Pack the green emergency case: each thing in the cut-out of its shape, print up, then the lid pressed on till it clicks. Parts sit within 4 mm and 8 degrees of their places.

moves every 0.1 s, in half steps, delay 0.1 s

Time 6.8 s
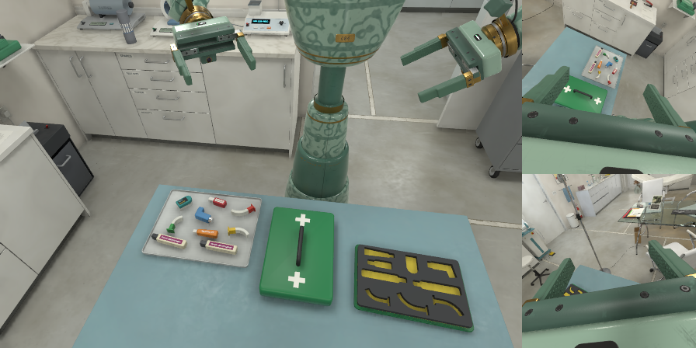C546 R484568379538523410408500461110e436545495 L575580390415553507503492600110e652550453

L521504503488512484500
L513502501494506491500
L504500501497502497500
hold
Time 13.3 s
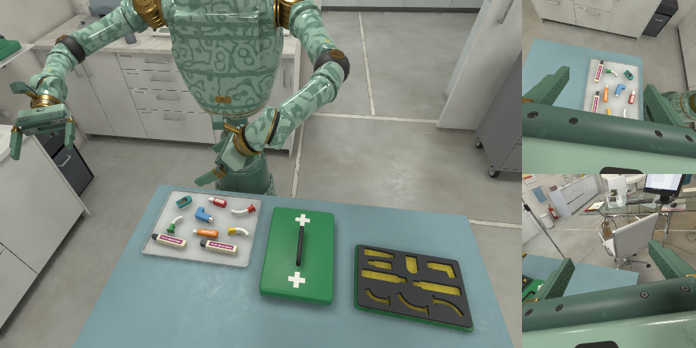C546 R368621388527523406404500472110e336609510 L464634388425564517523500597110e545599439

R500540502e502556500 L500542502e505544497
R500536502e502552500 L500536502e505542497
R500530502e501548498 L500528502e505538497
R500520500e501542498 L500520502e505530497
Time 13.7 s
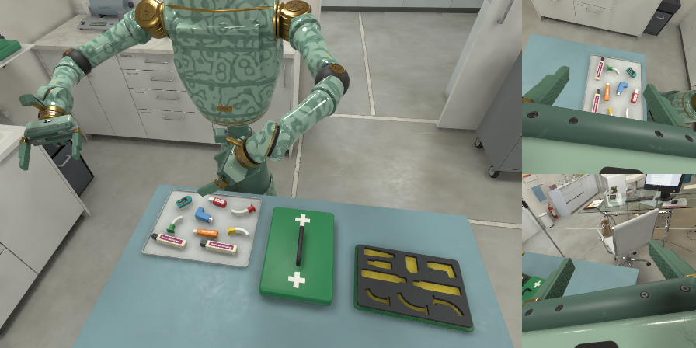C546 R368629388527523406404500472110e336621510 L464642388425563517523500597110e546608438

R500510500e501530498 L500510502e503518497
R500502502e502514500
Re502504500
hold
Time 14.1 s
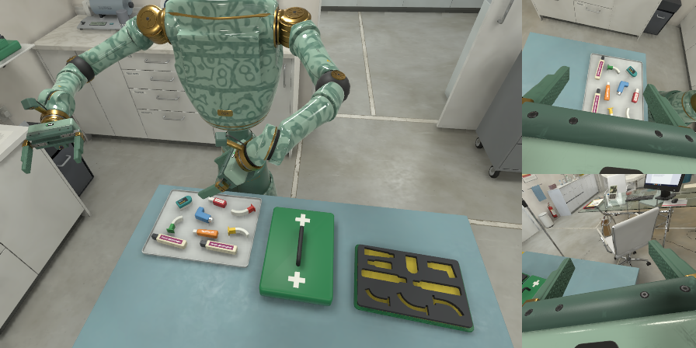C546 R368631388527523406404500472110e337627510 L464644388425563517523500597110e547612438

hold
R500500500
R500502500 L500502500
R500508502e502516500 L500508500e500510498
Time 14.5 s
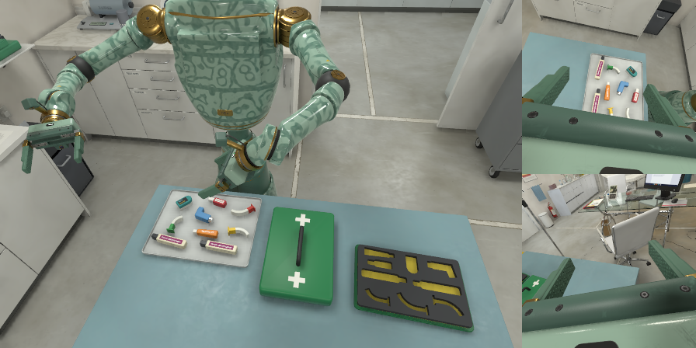C546 R368631388527523406404500472110e337627510 L464644388425563517523500597110e547612438

R500520502e504532499 L500520502e501522498
R500530500e503542497 L500530500e505532497
R500538498e501548498 L500538500e505540495
R502546500e501554498 L500546500e505548495
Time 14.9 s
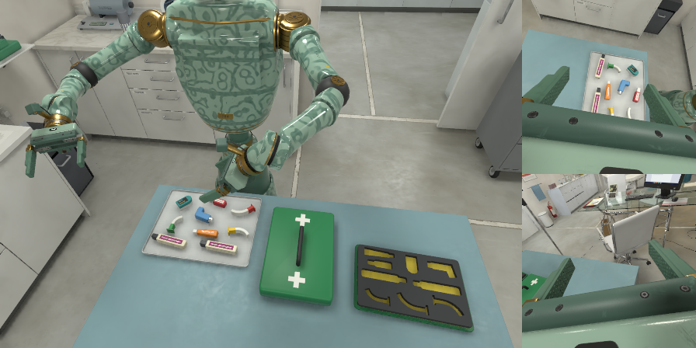C546 R368636388527523406404500472110e337632509 L464649388425564517523500597110e547616437

R500552500e504558499 L500552500e505552495
R500552500e502554500 L502550500e505550495
R500544500e500550498 L500544502e507546494
R500544502e500550498 L500544502e507548494
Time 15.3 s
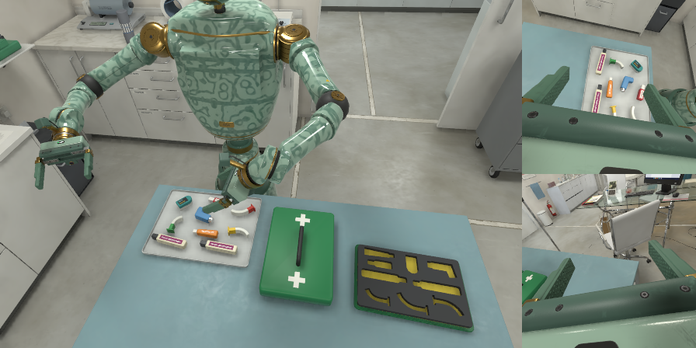C546 R368647388527523406404500472110e338644509 L464660387425564517523500597110e549626436

R500542502e500548498 L500542502e507546494
R500540500e499544496 L500540500502500500500e506544492
R500538500e497546497 L500538500e506544492
R500544500e499550496 L500544502e508550492
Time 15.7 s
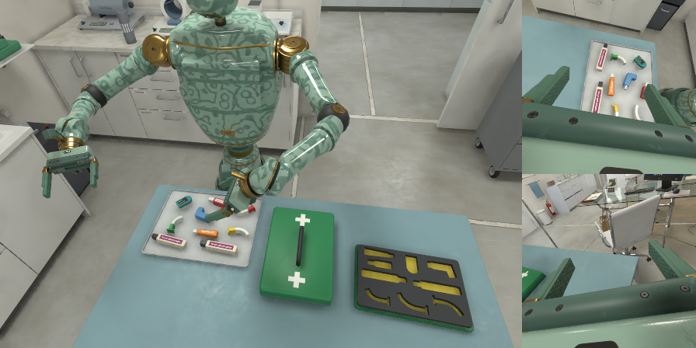C546 R368656388527523406404500473110e338654509 L464669387425564518523500597110e550636435

R500546500502500500500e499550496 L500546500e509550494
R502542500e499548496 L500542500e508548492
R502542501e498548499 L500542500e508548492
R500544502e498550499 L500544502e508550492
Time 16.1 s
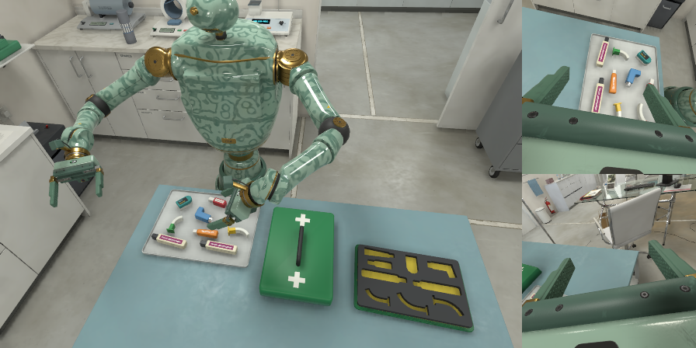C546 R368665387527524407404501473110e337664508 L464678387425564518523499597110e552646433

R500546500e498550499 L500546502e508550492
R500540500e498548499 L500540500e508546492
R500540500e498548499 L500540500e508546492
R500540502e498546499 L500538502e510546491
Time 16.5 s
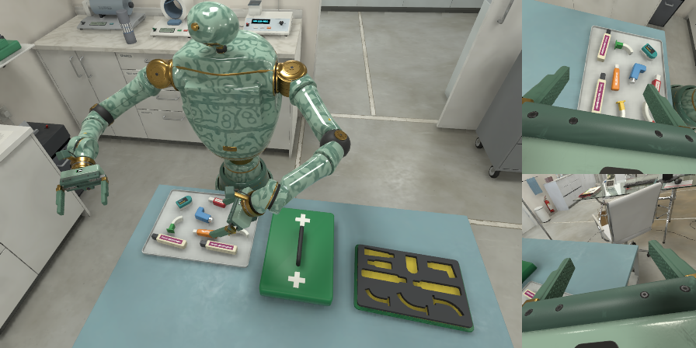C546 R367675388527524407404501473110e337675508 L464688387425564518523499597110e554657432

R500542502e498548499 L500542502e510548491
R500542502e498550499 L500544500e508550492
R500540500e498550499 L500542500e508550492
R500540500e498548499 L500540502e510548491
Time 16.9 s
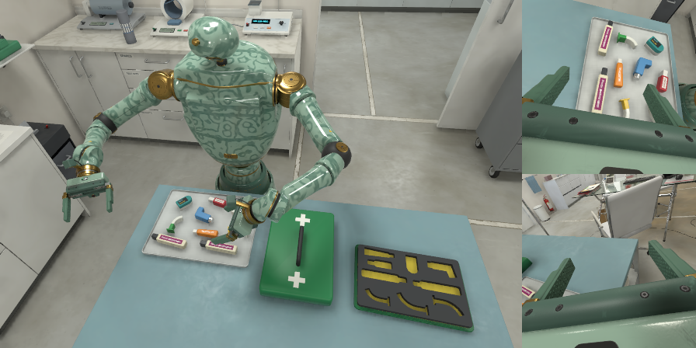C546 R367684388527524407404501473110e336685508 L464697387425564518523499597110e556667430

R502540501e500550498 L500540502e510548491
R500538502498500500500e500550498 L500536502e510546491
R500530502e497548497 L500530502e510544489
R500520502e497540497 L500520502498500500500e510536491
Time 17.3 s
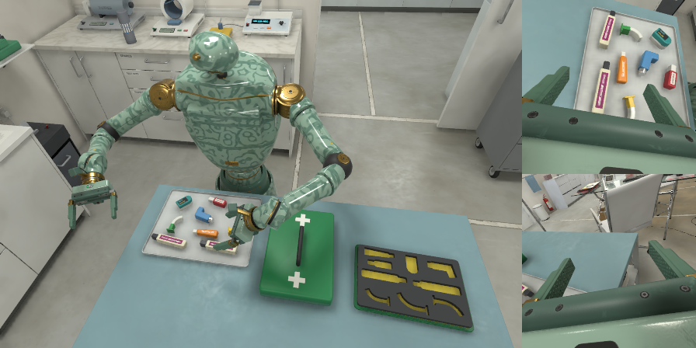C546 R368692388527523407404500473110e336695507 L464705388425564518523499597110e558677428

Re501526498 L500510502e505522495
L500500502
R501498504 L501498504
hold
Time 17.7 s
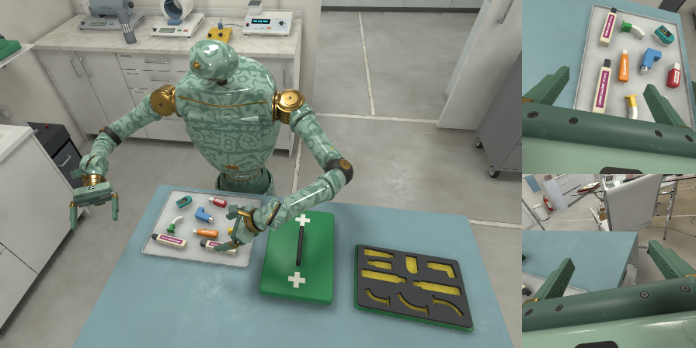C546 R368693388527523406404500473110e336701507 L464706388425564517522501597110e559682427

hold
hold
L500500502500500500460
L500500502500500500460
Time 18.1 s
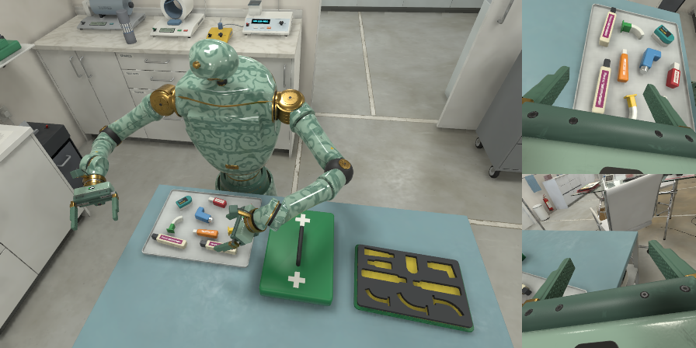C546 R368694388527523406404500473110e336701507 L464707388425564517522500597109e559682427

L500500500500500500460
L500500500500500500472
hold
hold
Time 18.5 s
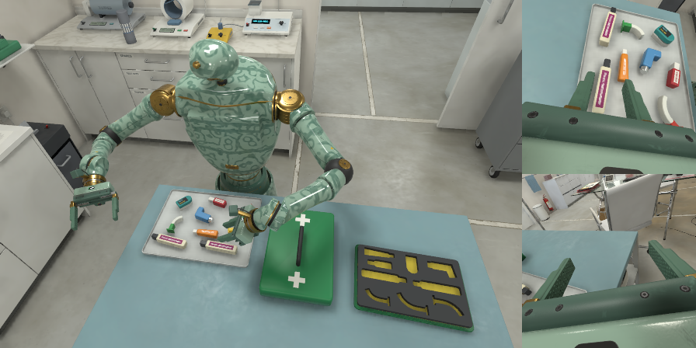C546 R368694388527523406404500473110e336701507 L464707388425564517522500597042e559682427

L497508503500500498500
L488524503499500494500
L476546504497502488500
L468570504498502484500
L470578505498502484500
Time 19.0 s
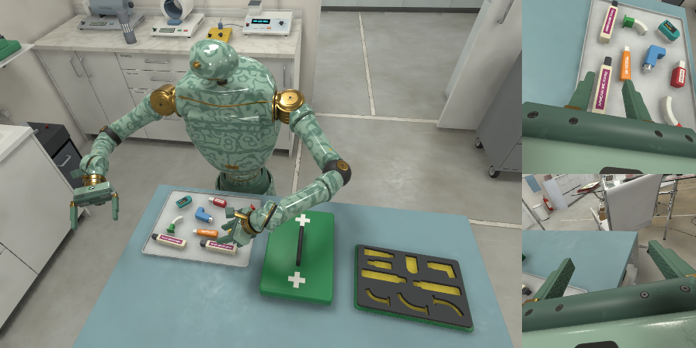C546 R368694388527523406404500473110e336701507 L462712388428567517523500597042e556683426

L482568504497500488500
L494546501
L500528500
L500516502
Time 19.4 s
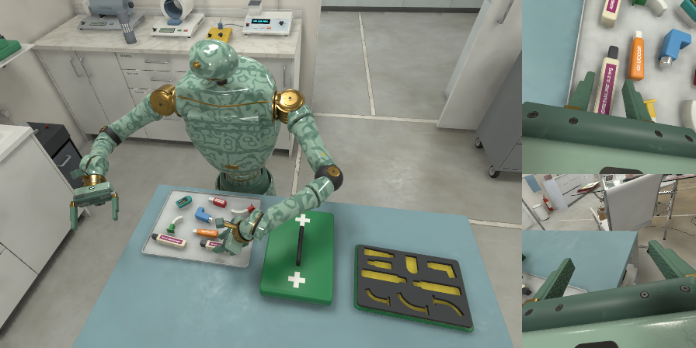C546 R368694388527523406404500473110e336701507 L458726389433573517524500597042e551686425

hold
hold
hold
hold
L500498500500500500460
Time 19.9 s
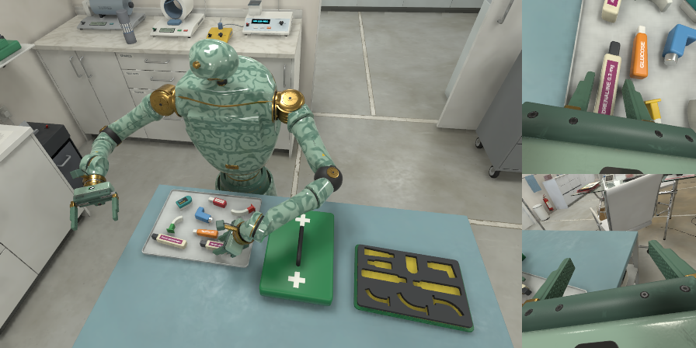C546 R368694388527523406404500473110e336701507 L458728389433573516524500597042e551687425

L500498500500500500460
L500500502500500500466
hold
L500498502
L500484500
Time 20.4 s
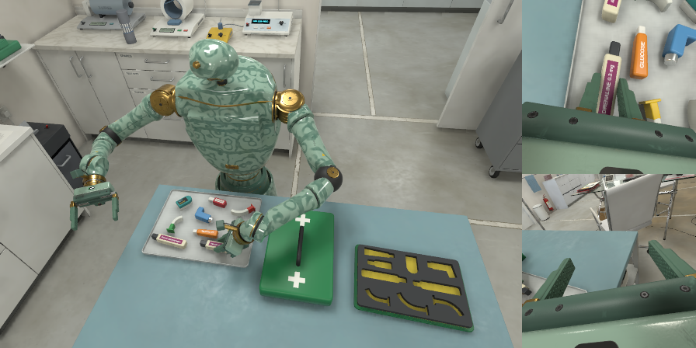C546 R368694388527523406404500473110e336701507 L458728389433573516523500597025e551687425

L500462500
L500432500
L502408501
L521402493500484500500
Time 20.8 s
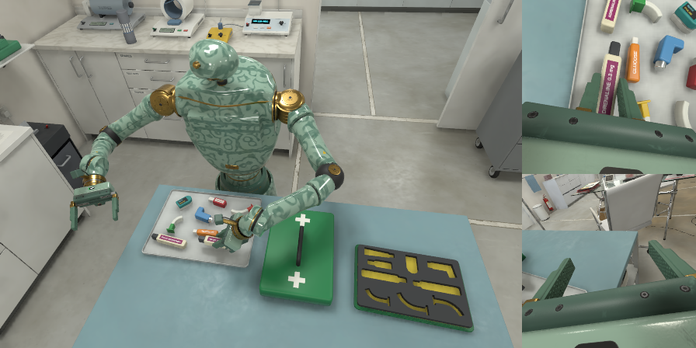C546 R368694388527523406404500473110e336701507 L458718389433573516523500597025e551684424

L548416484500464500500
L569444477500450502500
L578468473500444502500
L580488475500442500500
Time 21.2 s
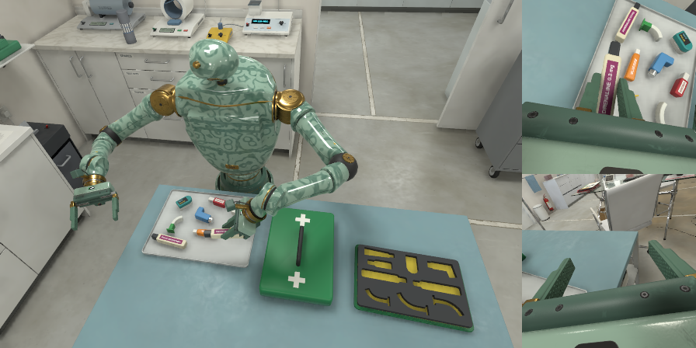C546 R368694388527523406404500472110e336701507 L468703385431573497496500600025e562677427

L582496474500440498500
L584498474500440500500
L586498473500440500500
L587500475500438500500
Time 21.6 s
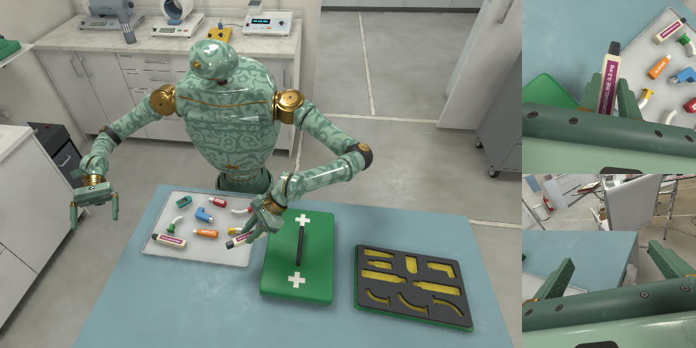C546 R368694388527523406404500472110e336701507 L486702379439573469454500589025e576675437

L587500475500438500500
L587500477500440500500
L589498477502440500500
L589500479502438500500
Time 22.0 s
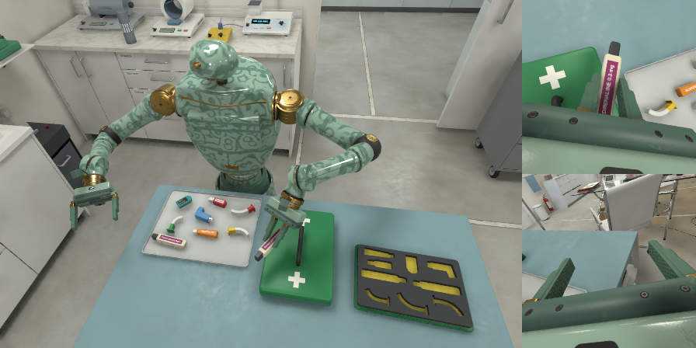C546 R368694388527523406404500472110e336701507 L504702373458573445420499560025e584673446

L589500479500438498500
L590500481500440498500
L592498482502440500500
L590500483502438500500
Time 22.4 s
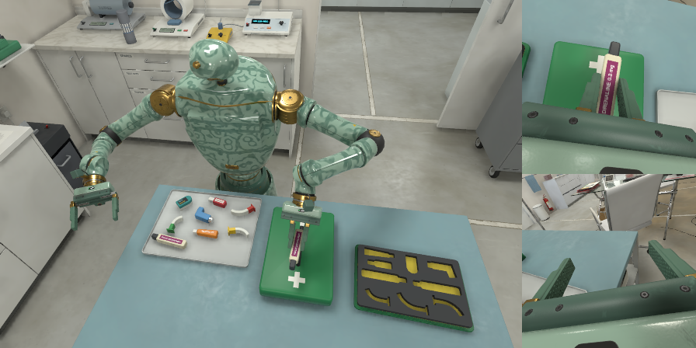C546 R368694388527523406404500473110e336701507 L523702369485573433402499521025e587672450

L590500483500438498500
L591500484500438498500
L591500486502438500500e495474489
L589500487502438500500e494452485
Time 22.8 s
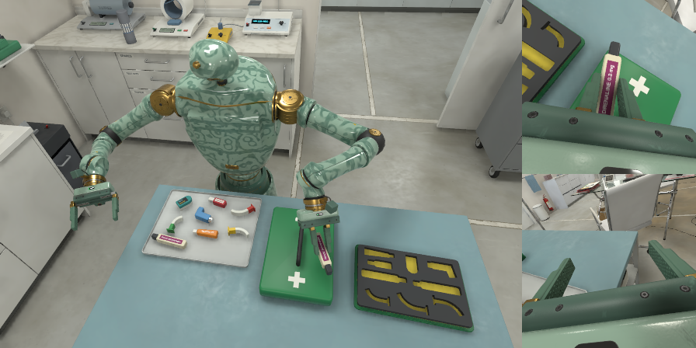C546 R368694388527523406404500473110e336701507 L542702365516573433403499476025e588671450

L590498489501438498500e489444480
L590498491501438498500e485452479
L590498491500438500500e483458479
L589498493500440500500e477472473
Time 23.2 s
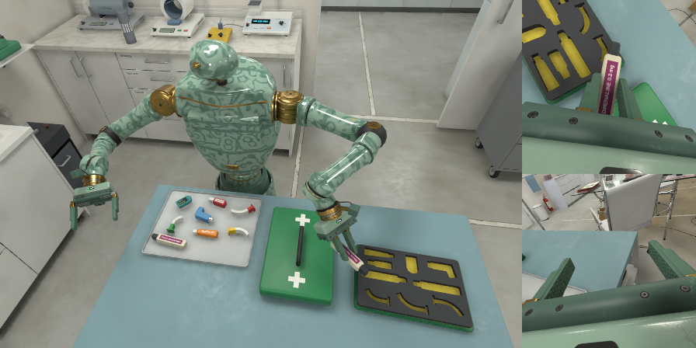C546 R368694388527523406404500473110e336701507 L561702362543573447423499436025e586662447

L587500494502440500500e475478471
L584506492502438500500e467474467
L583512493502440500500e460472460
L567532496501450498500e460486462
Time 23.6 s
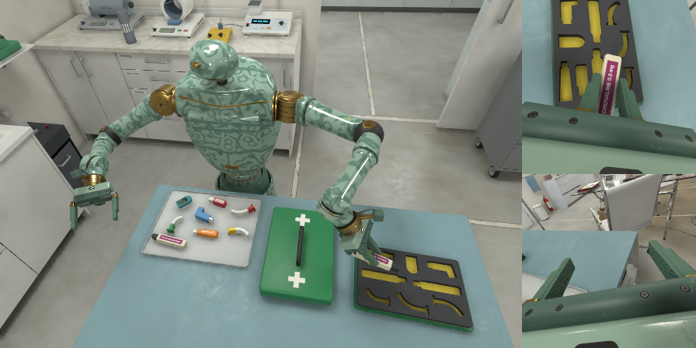C546 R368694388527523406404500473110e336701507 L580703360561573471458499409025e581656441

L547556499500464498500e468504469
L525562500500482500500e478514476
L508552500
L500532500500500500500
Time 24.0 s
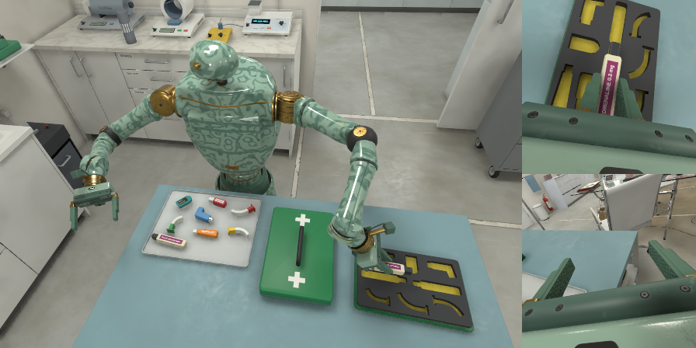C546 R368694388527523406404500473110e336701507 L589714360567573485479500402025e574656435

L498518500
L498508500
hold
hold
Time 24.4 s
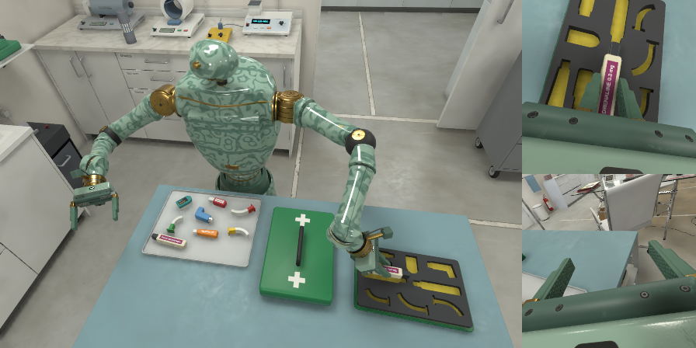C546 R368694388527523406404500473110e336701507 L589718359567573485478500402025e573658434

hold
hold
L500498502
hold
L500496502
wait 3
L500500500
L500502500
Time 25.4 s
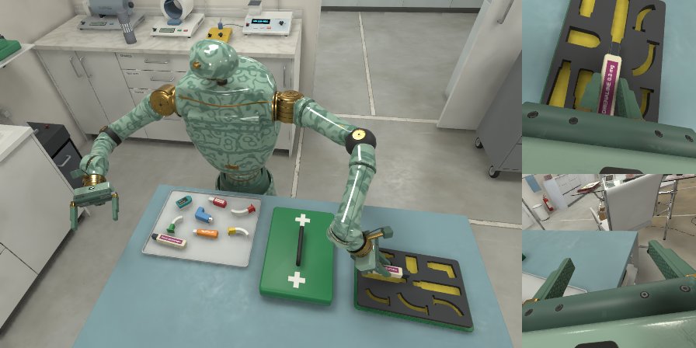C546 R368694388527523406404500473110e336701507 L589718360567573485478500402025e574658434

L500506500
L500508500
L500508500
L500508500
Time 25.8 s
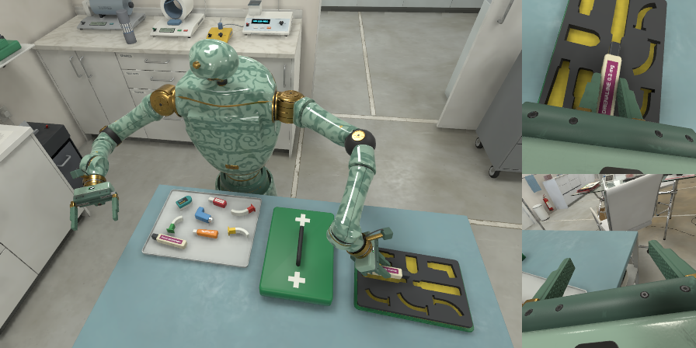C546 R368694388527523406404500473110e336701507 L589719359567573485478500402025e573659434

L500508500
L500508502
L500508502
L500508502
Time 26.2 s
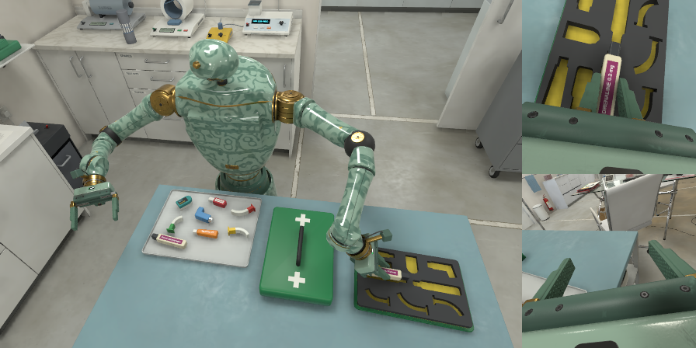C546 R368694388527523406404500473110e336701507 L589721359567573485478500402025e573660433

L500508500
L500508500
L500508502
L500508502
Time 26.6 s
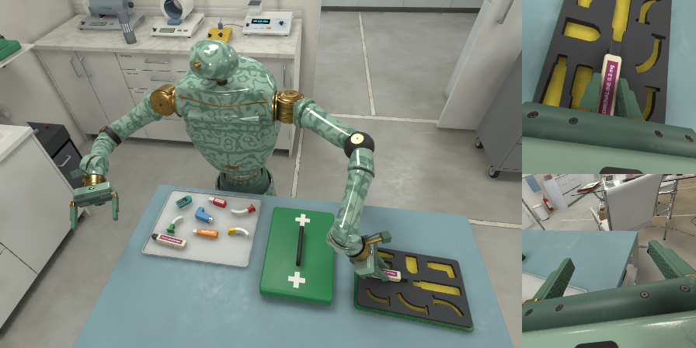C546 R368694388527523406404500473110e336701507 L589723359567573485478500402025e573661433

L500508502
L500508500
L500506500
hold
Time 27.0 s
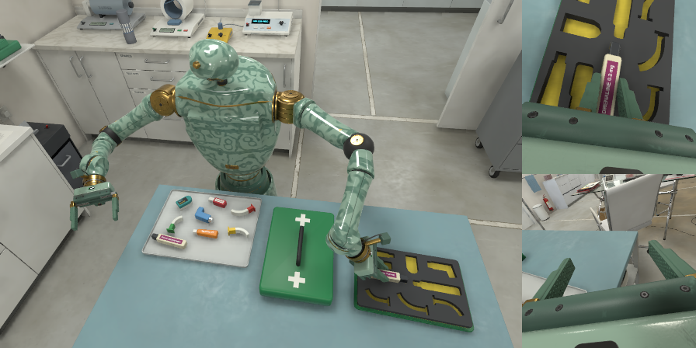C546 R368694388527523406404500473110e336701507 L589725359567573485478500402025e573662433

hold
L500500500500500500500
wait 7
L500500500500500500510
L500500500500500500509
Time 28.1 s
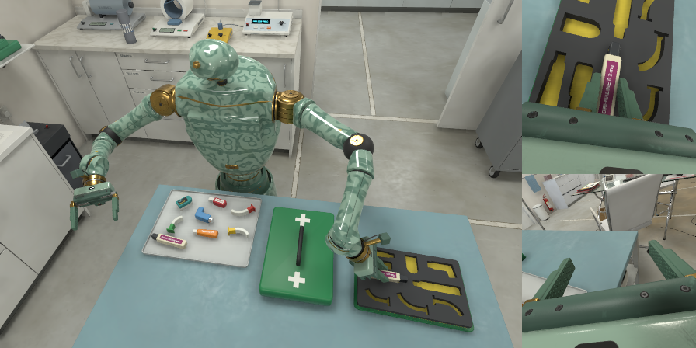C546 R368694388527523406404500473110e336701507 L589725359567573485479500402025e572662433

L500498500
L500484502
L497466503
L479446513500502502500
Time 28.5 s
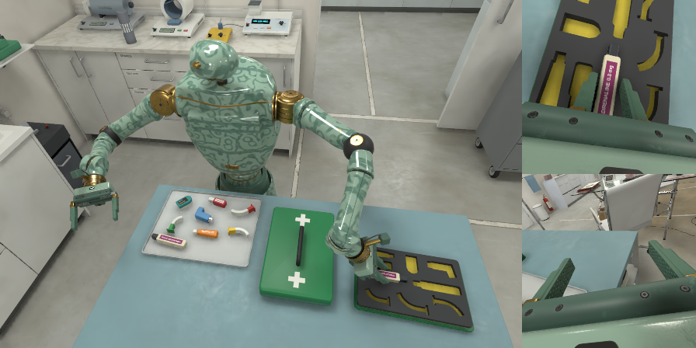C546 R368694388527523406404500473110e336701507 L589724359567573485478500402034e573661433

L455436527
L428444542500502502500
L404462554500504502500
L392476563
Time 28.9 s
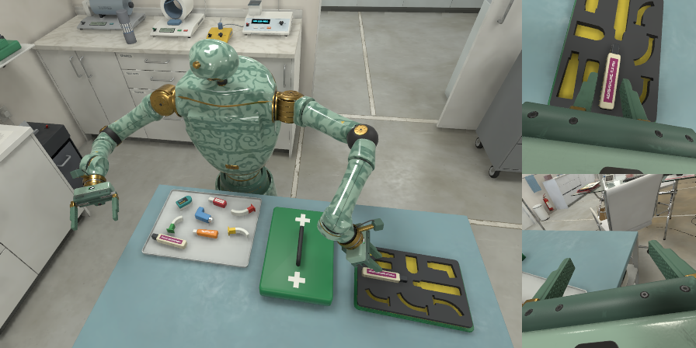C546 R368694388527523406404500473110e336701507 L580713364566573484477499403034e575654436

L390480563502502501500
L390480563502504501500
L390480563502504501500e467466481
L388484564503504503500e453456476
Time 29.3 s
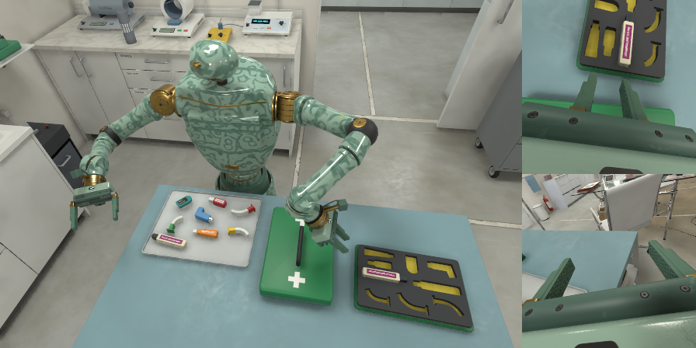C546 R368694388527523406404500473110e336701507 L557708377565574482473499404034e573648435

L386488564e448468471
L386492566501504504500e439470469
L388498566e426476466
L386498564502504501500e418474466
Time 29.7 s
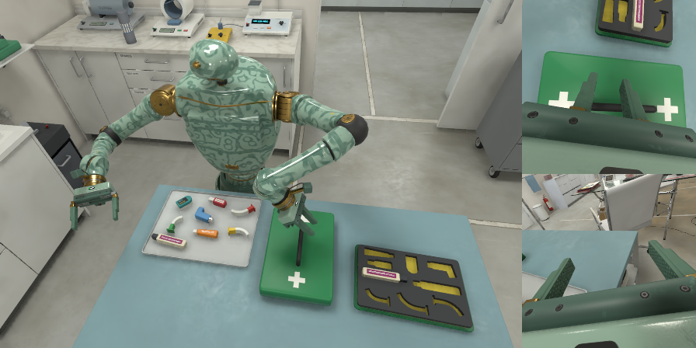C546 R368694388527523406404500473110e336701507 L534706391563575480470499405034e562641429

L386502566503504503500e408486467
L388506564503504503500
L388510564501504504500
L386514566501504504500e392510477
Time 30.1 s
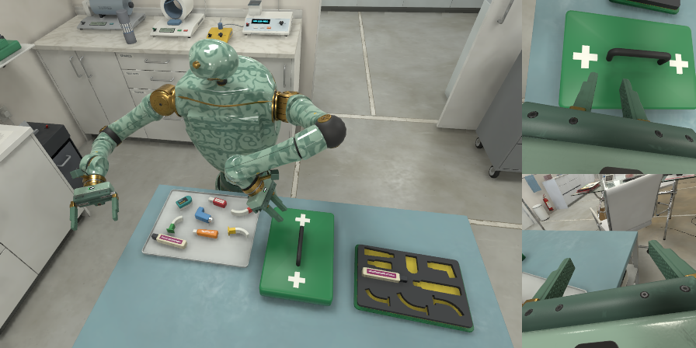C546 R368694388527523406404500473110e336701507 L510706404562576478467499406034e544637423

L386516566503504503500e391512483
L388518564503504503500e389520490
L388522564503504503500
L388522564501504504500
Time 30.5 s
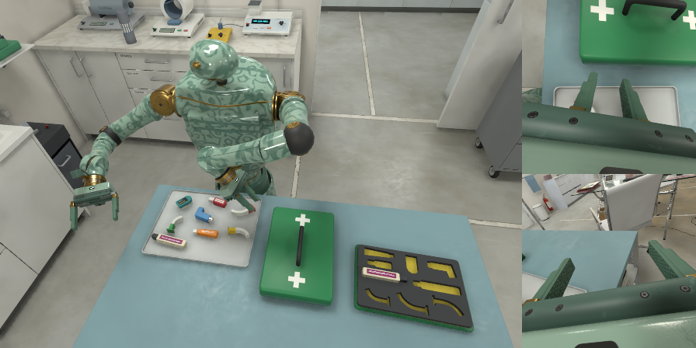C546 R368694388527523406404500473110e336701507 L487709417560577477464500407034e521640419

L388524566501504504500
L394524562501504504500
L402522556501504504500
L424516545501504504500
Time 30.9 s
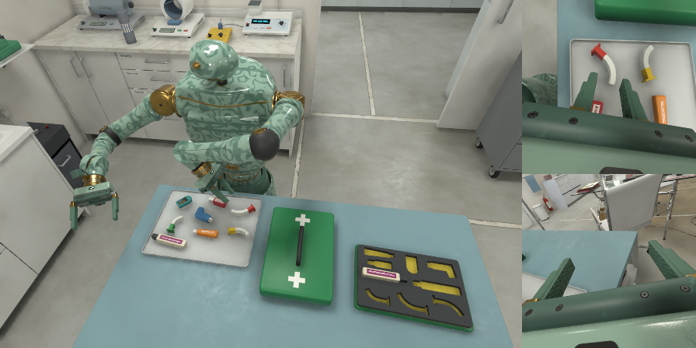C546 R367694388527523406404500473110e336701507 L464714430558578475462499408034e497646422

L448512531
L470508520
L484504512
L493500506
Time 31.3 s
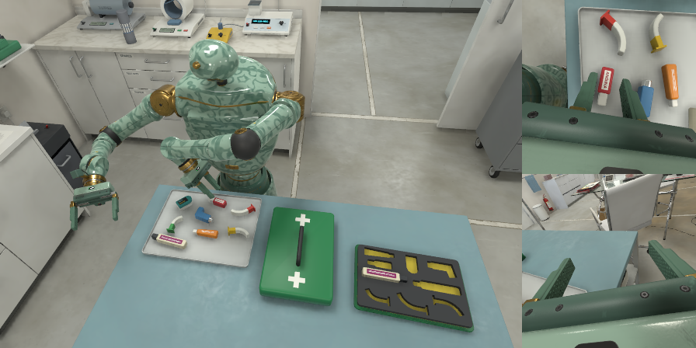C546 R368694388527523406404500473110e336701507 L452716437557578475460499408034e485650427

hold
hold
hold
L513506495500500500506
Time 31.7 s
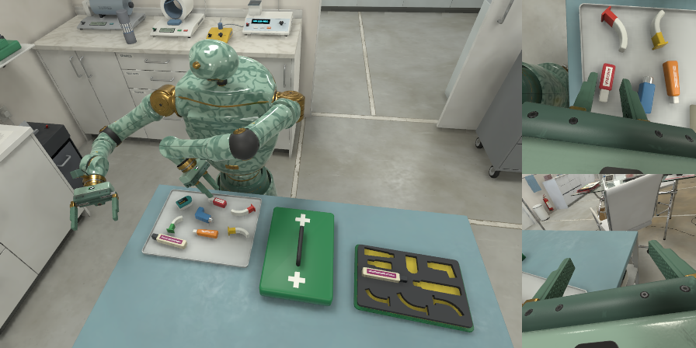C546 R368694388527523406404500473110e336701507 L451716438556579475460499408034e484650427

L526516490
L536530485
L534540486
L520540491
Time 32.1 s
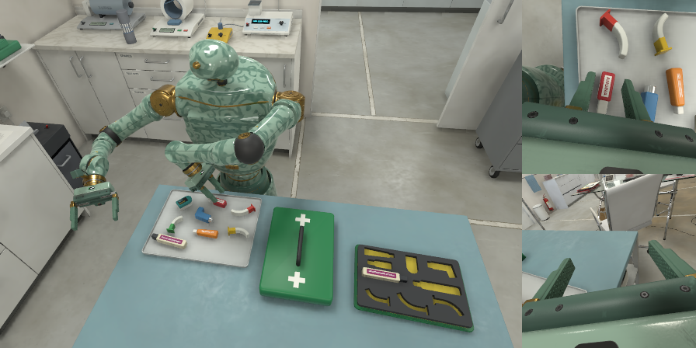C546 R368694388527523406404500473110e336701507 L457721435556579475460499408040e488652425

L508532498
L500520502
L500512502
hold
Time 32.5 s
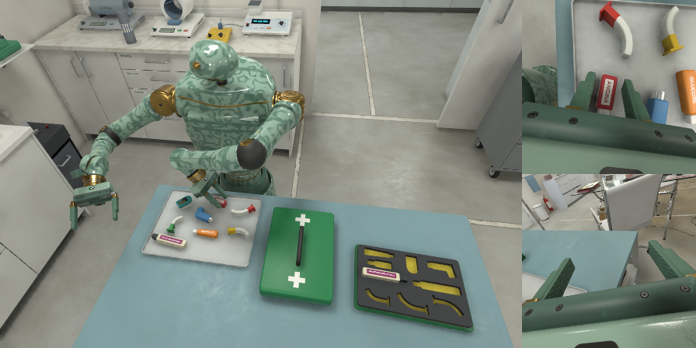C546 R367694388527523406404500473110e336701507 L458727435557579475460499408040e490657423

L500502500
hold
hold
L500498502500500500460
hold
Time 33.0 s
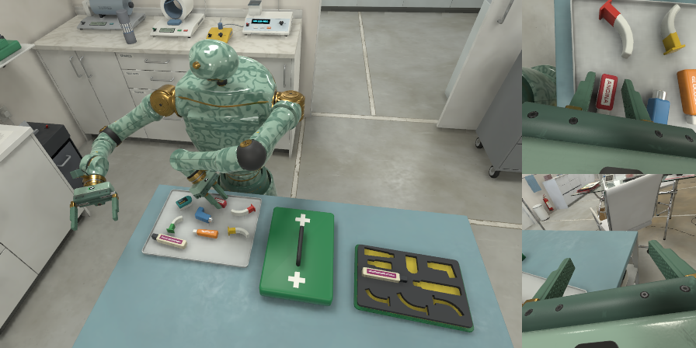C546 R368694388527523406404500473110e336701507 L458728434556579475460499408040e490658423

hold
hold
L500496500
L500478500
L500456500
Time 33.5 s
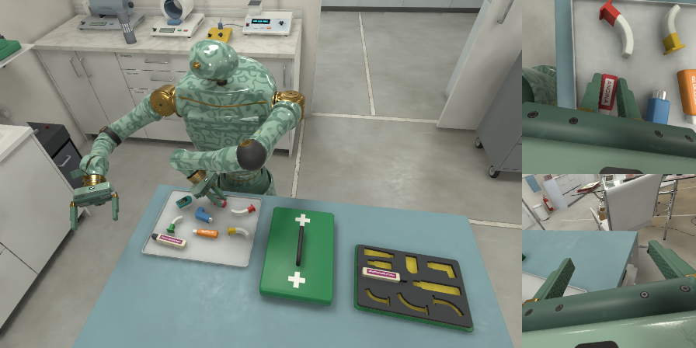C546 R368694388527523406404500473110e336701507 L458728435557579475460499408023e490658424

L500426502
L506404499
L535402483500498500500e549430497
L570418467
